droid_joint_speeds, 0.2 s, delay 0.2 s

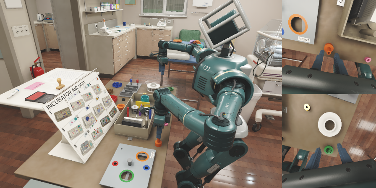R joints 94 89 -80 122 98 -101 14, 331 -388 156, 0 1 -100, 34 -94 -1, 48. L joints 88 69 -92 130 -93 88 -127, 341 256 71, 0 0 -100, -15 -99 0, 30. Torso joints 372. Base. Camera 377 952 630, 7 -89 -45, -100 -9 2

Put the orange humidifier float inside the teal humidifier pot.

[0.00, 0.00, 0.00, 0.00, 0.00, 0.00, 0.00, 0.72, -0.03, 0.00, -0.02, -0.01, -0.04, -0.03, 0.00, 0.73, 0.000, 0.000, 0.000, 0.00]
